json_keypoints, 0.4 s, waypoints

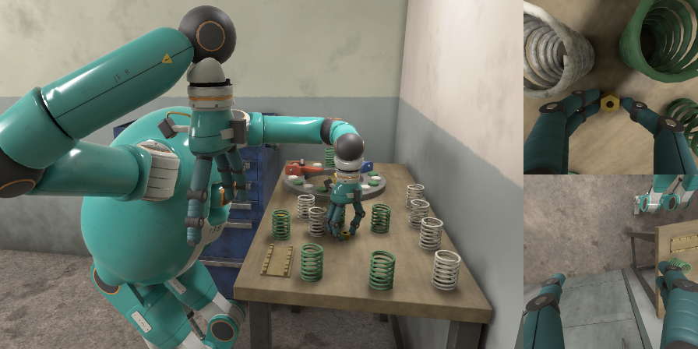R 328 -418 1069, 0 0 -100, 0 100 0, 126, tips 0 -75 146, 12 74 147, -12 74 147. L 470 66 818, 1 0 -100, 68 73 0, 31, tips 0 25 145, 12 -24 146, -12 -24 146. Base. Camera 544 -878 1287, -29 90 -31, 95 30 -2
{"right": {"points": [327.8, -418.9, 1189.3, 327.7, -491.5, 1069.0, 327.6, -345.4, 1069.6], "thumb": [0.0, -74.9, 145.6], "index": [11.5, 73.6, 146.7], "middle": [-11.5, 73.6, 146.7]}, "left": {"points": [469.7, 66.6, 938.2, 487.7, 84.9, 818.2, 452.8, 47.4, 818.2], "thumb": [0.0, 24.7, 145.2], "index": [11.5, -23.6, 146.5], "middle": [-11.5, -23.9, 146.4]}, "base": [0.0, 0.0, 0.000]}

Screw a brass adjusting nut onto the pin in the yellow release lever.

{"right": {"points": [327.9, -418.6, 1188.9, 328.0, -491.6, 1068.9, 328.0, -345.5, 1068.9]}, "left": {"points": [469.4, 65.9, 939.0, 484.3, 80.6, 819.2, 457.0, 51.5, 818.9], "thumb": [0.0, 18.6, 145.2], "index": [11.5, -16.8, 146.6], "middle": [-11.5, -16.2, 146.6]}, "base": [-0.7, 0.1, 0.000]}
